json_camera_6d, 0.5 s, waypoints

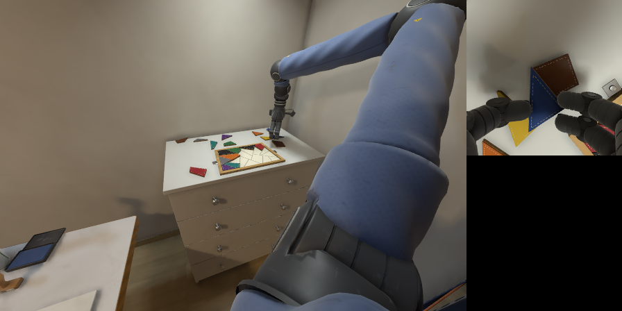R 248 -113 921, 0 85 52, -38 49 -79, 29, tips 0 -27 159, 15 25 160, -15 24 160. Base. Head -51 32. Camera 434, 0 -85 -53
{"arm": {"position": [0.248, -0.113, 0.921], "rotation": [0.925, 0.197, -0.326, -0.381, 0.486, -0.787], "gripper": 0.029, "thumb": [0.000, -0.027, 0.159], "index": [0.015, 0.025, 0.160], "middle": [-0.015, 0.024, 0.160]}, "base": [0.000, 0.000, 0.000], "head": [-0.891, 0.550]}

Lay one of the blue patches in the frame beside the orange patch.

{"arm": {"position": [0.122, -0.051, 0.824], "rotation": [0.971, -0.127, 0.204, 0.240, 0.500, -0.832], "gripper": 0.014, "thumb": [0.000, -0.022, 0.156], "index": [0.015, 0.020, 0.159], "middle": [-0.015, 0.020, 0.159]}, "base": [0.000, 0.000, 0.000], "head": [-0.890, 0.550]}
